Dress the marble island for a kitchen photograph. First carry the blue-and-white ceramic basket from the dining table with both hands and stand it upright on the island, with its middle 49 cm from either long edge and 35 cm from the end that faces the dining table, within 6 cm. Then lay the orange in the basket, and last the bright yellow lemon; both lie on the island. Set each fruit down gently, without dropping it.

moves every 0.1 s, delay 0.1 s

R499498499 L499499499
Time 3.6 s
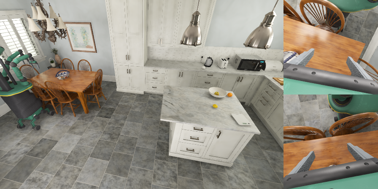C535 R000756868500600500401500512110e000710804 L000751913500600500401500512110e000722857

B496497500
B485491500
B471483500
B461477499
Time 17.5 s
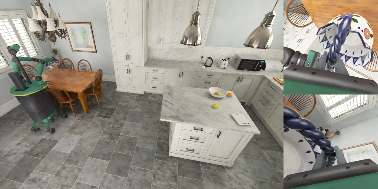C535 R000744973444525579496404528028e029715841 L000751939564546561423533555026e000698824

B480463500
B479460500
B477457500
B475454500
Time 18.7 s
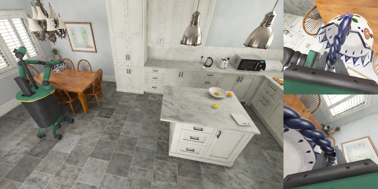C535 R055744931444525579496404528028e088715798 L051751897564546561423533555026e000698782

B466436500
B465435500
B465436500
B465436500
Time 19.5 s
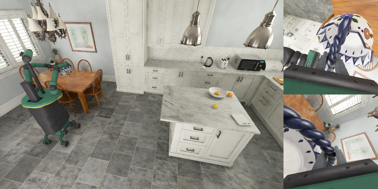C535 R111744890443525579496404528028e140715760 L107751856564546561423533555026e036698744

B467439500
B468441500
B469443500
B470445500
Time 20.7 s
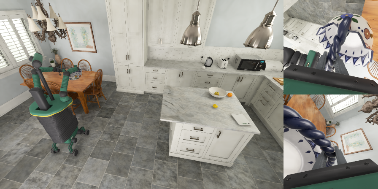C535 R175744844444525579496404528028e205715714 L171751810564546561423533555026e100698697

B485473500
B487476500
B489480500
B492484500
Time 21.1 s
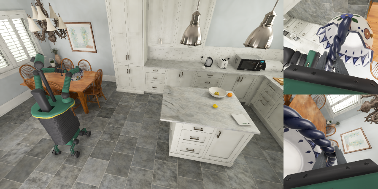C535 R186744836444525579496404528028e216715705 L181751802564546561423533555026e112698689

B494488500
B496493500
B498497500
hold
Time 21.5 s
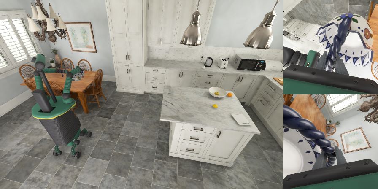C535 R190744833443525579497404528028e221715702 L186751799564547561423533555026e117698685

hold
hold
hold
hold
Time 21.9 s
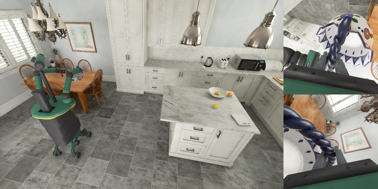C535 R189744834444525579496404528028e222715701 L185751800564546561423533555026e117698685

R500497496500500500500 L499496496501501500500
B502499499
B505497496
B508494494
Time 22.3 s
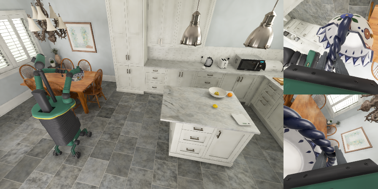C535 R190744833444526578497404529027e222715701 L185751799564547561424533555026e117698685

B511492493
R504496498 B514490491
B517488488
R502495497 L502495497 B519486486
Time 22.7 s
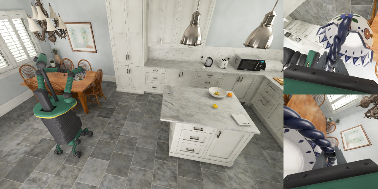C535 R199744838446526580498404529027e227715704 L194751804566546559425533558026e122698691

B522485485
B524483483
R500496498502500499500 B527480481
B530478479
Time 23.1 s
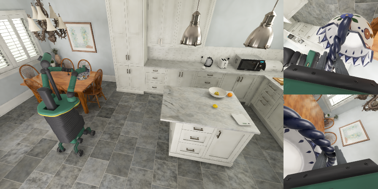C535 R218744845450526583499404530027e238715710 L210751811569546555428533561026e133698701

B532477477
R503497497 B534475476
B537473474
B539471473
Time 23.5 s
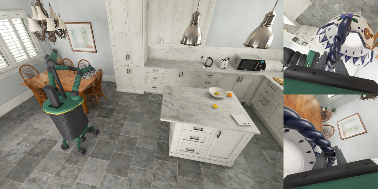C535 R245744853456526586501404530027e255715717 L236751821573546550433533566026e150698716

R501496497503500499500 B541470471
B543469469
B545467468
B546465467
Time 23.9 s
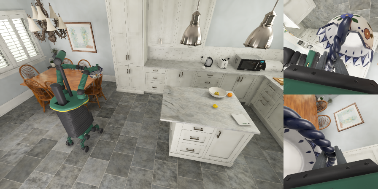C535 R281744861464526590504404529027e278715724 L268751830577546543439533572026e172698733

B548464466
B550463464
B551461463
B553460463
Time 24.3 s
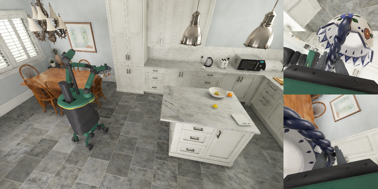C535 R324744866474526593507404528027e305715730 L308751836582546535448533578026e201698750

B554460462
B555459460
B556457459
L499495496501500500500 B557457459
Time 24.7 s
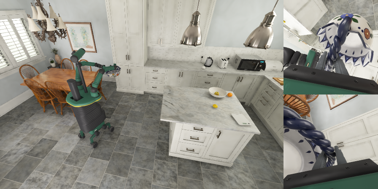C535 R372744867486526596511404527027e337715734 L352751839585546525458533584026e236698766

B558457459
B558456459
B559455458
B559455457
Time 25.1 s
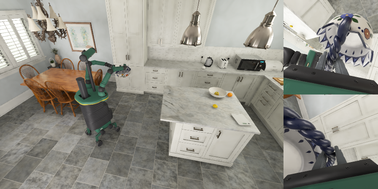C535 R417744862497526597514404526027e371715733 L394752836587546515467533588026e275698778

B559455457
B559455458
B560455458
B560455457
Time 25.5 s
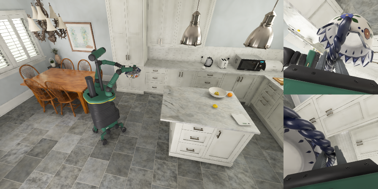C535 R468744849509526596517404524027e405715728 L442752827589546503479533592026e316698785

B559455457
B558456458
B558456459
B558457459
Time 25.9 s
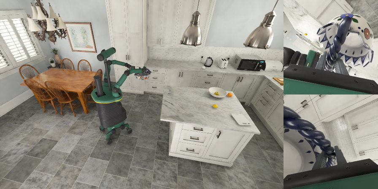C535 R523744827524526594520404521027e439715718 L494752809588546490493533594026e358698786

B557457459
B555458460
B554459461
B553460462
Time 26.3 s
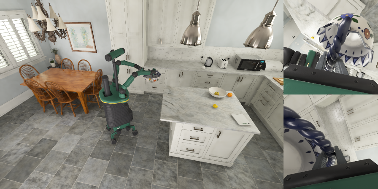C535 R566744803535526590523404518027e469715705 L535752788586546479505533594026e398698783

B552461463
B551462464
R497496498501499498500 B549463465
B548465466
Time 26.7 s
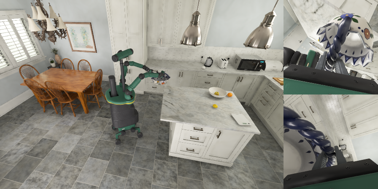C535 R603744775545526585525404516027e496715689 L571752764583547470515533593026e434698775

B546466467
B544467469
B542469470
B540471471
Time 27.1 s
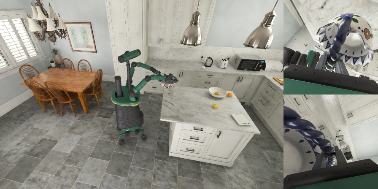C535 R632744748553526581526404513027e518715673 L599752741580547462525533591026e465698765

R496495500 B537472473
B535474475
B533476477
B531478478
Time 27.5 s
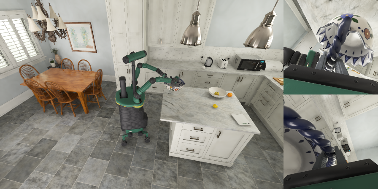C535 R654744724559525576527404511027e534715658 L620752719576547455532533589026e489698754

B529479480
B526481482
B523483484
B520486485
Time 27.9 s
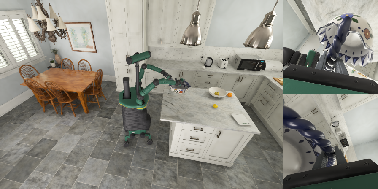C535 R669744705564525573528404509027e546715646 L635752702573547451537533587026e507698744

B518488487
B515489490
B512491492
B509493493
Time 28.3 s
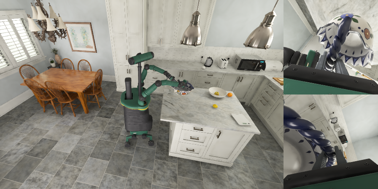C535 R677744694566525570528404508027e553715638 L643752692572547448540533586026e517698738

B507495495
B504497497
hold
hold
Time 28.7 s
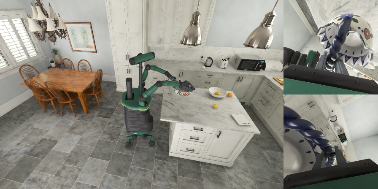C535 R680744688567525569528404507027e555715635 L646752687571547447542533585026e522698735

hold
hold
L497495500500500500500
hold
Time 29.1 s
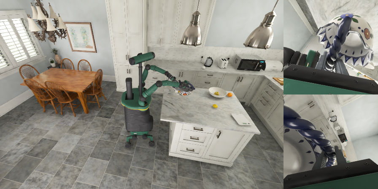C535 R680744689567525569528404507027e555715635 L646751688571547447542533585026e522698735

hold
hold
hold
R503516502501500499500 L503515502
R509536503 L509535503
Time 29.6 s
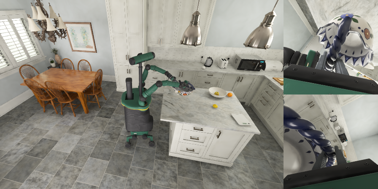C535 R680744689567526569529404507027e555715635 L646751688571547447541533585026e522698735

R514548505 L514547505
R515547506500499499500 L515546505500500501500
R511545505 L511545504
R507542504 L507542503
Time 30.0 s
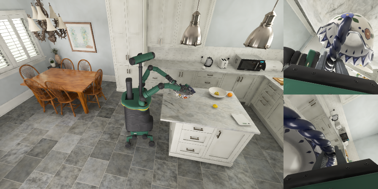C535 R686763690567525570529405506027e564725634 L652770689571547447541533585026e534703742

R503537503 L502538502501500500500
R500531502 L500532501
R498524500 L497524499
R496517499 L495518498
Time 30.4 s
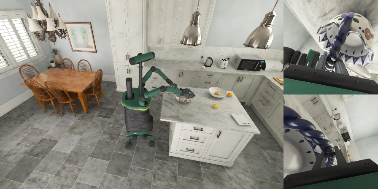C535 R690780692567525570529405506027e570735633 L656787691571547448541532585026e544711747

R495511499 L495511497
R496506499 L495507498
R496501500 L496502499
R497501500498500499540 L497502499500500500540
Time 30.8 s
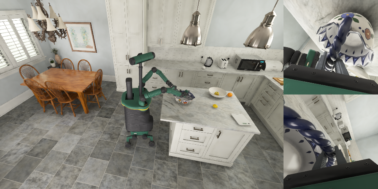C535 R690787691567525570530405506027e572738632 L656794691571547448541532585026e548713745

R498501499499500499540 L498501498500500501540
R499500498500500499540 L498501498501500501540
R499499498500500500528 L498500499501500501528
R499499499500500500500 L498500499500500500500
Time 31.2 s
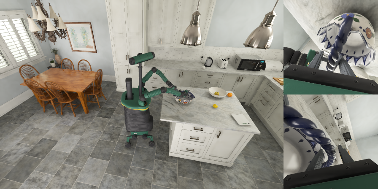C535 R690788692567525570529404508057e572739632 L656795690571547448541533585057e548714745

hold
hold
hold
hold
hold
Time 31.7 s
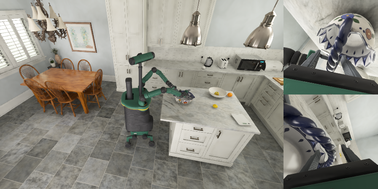C535 R690788692567526570529404508070e572739632 L656795690571547448541533585070e548714745

R498498500
R497498501 L498498500
hold
hold
hold
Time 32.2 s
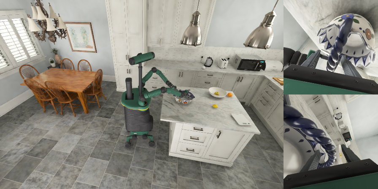C535 R689788692567526570529404508070e572739632 L655795690571547448541533585070e548714745

R486493486500500500503e493486494 L485489510500500500503
R473488472500500500505e484471486 L471480520500500500505
R464483462498499500500 L463475525501500501500
R462484458495498501503 L463475523502501502503
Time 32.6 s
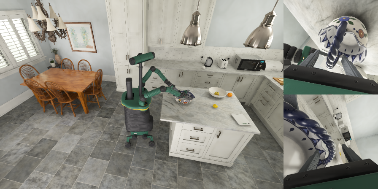C535 R683785684567526570529405508075e569732630 L648790696571547448540533585075e542709746

R465488455491497502500 L471480520504501504500
R470491453487496504503 L478485516506502506504
R473492451484495505500 L483489513507502507500
R473492450482495505503 L485489512508501507500
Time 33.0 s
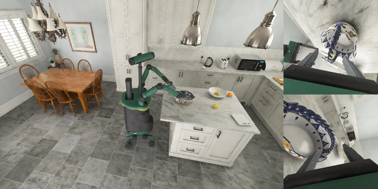C535 R669781666563538568531408523081e558719624 L637782704567555450540529587082e528701744

R472491450481494505500 L485489511508501508500
R472491450481494505503 L485489511508501508505
R473492449481495505500 L485490512509501508500
R473492449481495505500 L485489512509501508500
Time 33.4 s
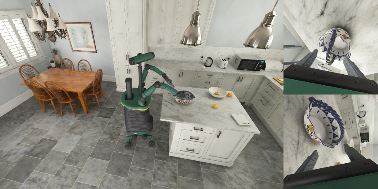C535 R658778645555558559534419548087e550711622 L631778709560567457538523589087e520698739

R472491448481494506500 L485489513508501508500
R472490448481494506505 L485489513508502508505
R473491448481495505500 L485489512508502508500
R473491449481495505500 L485489512508501508500
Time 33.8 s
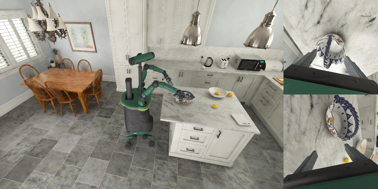C535 R648775626547574547535435567092e544708621 L626775713552577463538518591092e516696735

R473490448481495505500 L485489512508501508500
R472489448481495505505 L485489513509501508505
R472490448481495505500 L484489512509502508500
R473489447481495505500 L484488512508502508500
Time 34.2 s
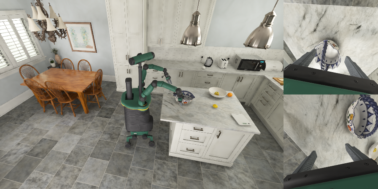C535 R636771602539588526532460586097e541706620 L619770719541587474538510592097e514696734

R473489447481495506500 L485488512508501508500
R473488447481495506505 L485488513508501508505
R473488448481495505500 L485488513508501507500
R474488451482495505500 L486489512507501507500
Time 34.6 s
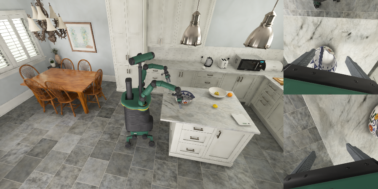C535 R625767579531595504527487595102e539705619 L613765724531594484539503592102e514696733

R483491469488497503500 L490493508505501505500
R493495488
L499499501
hold
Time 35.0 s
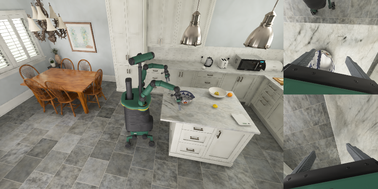C535 R620765568528596493524501597102e537704619 L610763726525596489539500592102e514696733

R499499502
hold
R498498501
hold
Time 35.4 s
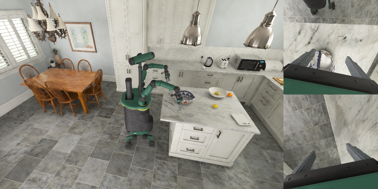C535 R620765569527596492524501597102e537704619 L610763726525596489540500592102e514696733

hold
R499498502 L499500501
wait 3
B500501500
B501504499
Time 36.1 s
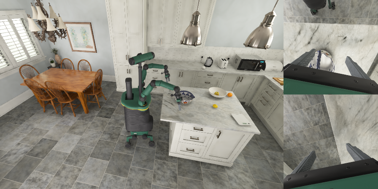C535 R620765569527596492524501597102e537704619 L610763726525596489540500592102e514696733

B503509499
B504514498
B505519497
B507523496
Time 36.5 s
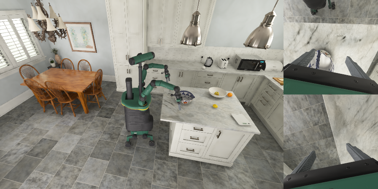C535 R620765570527596493524500597102e537704622 L611763728525596490540499592102e516696737

L499499504 B508527496
B509531496
B510536495
B512540494
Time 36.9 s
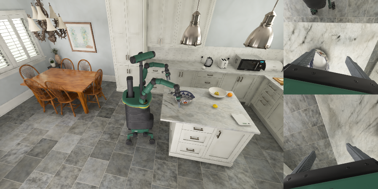C535 R622765582527596492526501597102e540703634 L615763740525596489541500591102e519696749

B513543493
L499499503 B514546493
B515550492
B516554492
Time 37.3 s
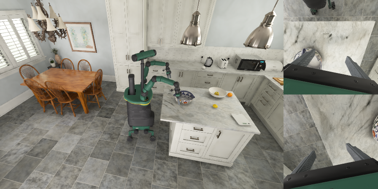C535 R625765599527596491528501596102e544703652 L621763756525596489543500590102e526696767

B516557491
B517559491
R499498502 B518561491
B519563490
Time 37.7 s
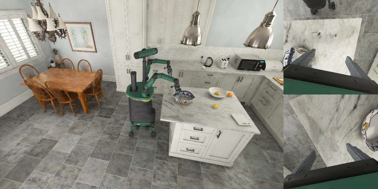C535 R629765620527596491530501595102e549703676 L630763778524596488545500589102e535696791

B520565490
B520567490
B520568490
B521569490
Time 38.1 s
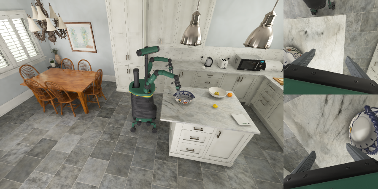C535 R635765645527596490533501594102e557704703 L640763803524596487548500588102e546696819

B521570489
B521570489
B521570489
B521570489
